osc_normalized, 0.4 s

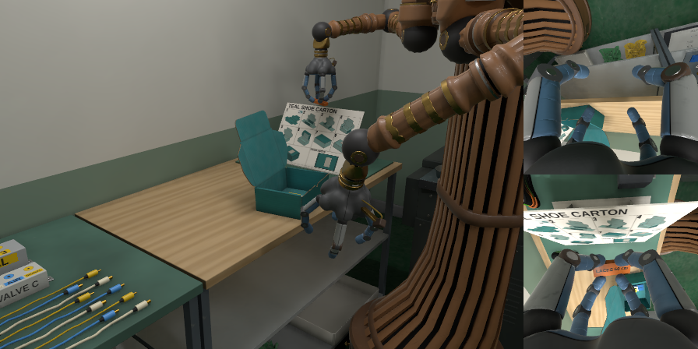R 434 -444 330, 0 -1 -100, -14 99 -1, 36, tips 0 -27 178, 25 -2 177, -2 29 177, -31 3 177. L 422 467 130, 13 -37 -92, 11 93 -36, 109, tips 0 64 179, 64 0 179, 0 -64 179, -65 0 179. Base. Camera 516 1480 642, 9 -94 -33, -100 -9 -1

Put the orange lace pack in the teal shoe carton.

[0.095, 0.569, -0.179, 0.001, 0.000, 0.065, 0.78, 0.000, 0.000, 0.000, 0.000, 0.000, 0.000, 0.000, 0.000, 0.000, 0.000, 0.000, 0.000, 0.000, 0.002, -0.001, 0.000, 0.000, 0.000, -0.12, 0.000, 0.000, 0.000, 0.000, 0.000, 0.000, 0.000, 0.000, 0.000, 0.000, 0.000, 0.000, 0.000, 0.000, 0.000]
